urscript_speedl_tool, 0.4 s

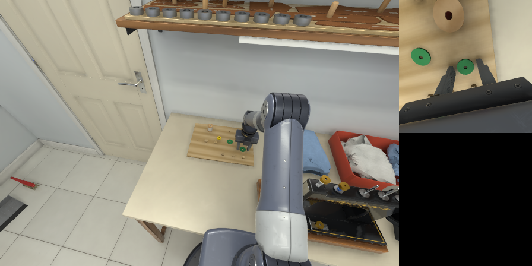R 243 744 553, 0 100 0, 99 0 -16, 45. Base. Camera 766, 0 75 67, 100 0 0

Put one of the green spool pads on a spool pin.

speedl(in_tool([0.000, 0.000, 0.000, 0.00, 0.00, 0.00]), a=5)
rq_move(195)
set_base([0.000, 0.000, 0.000])
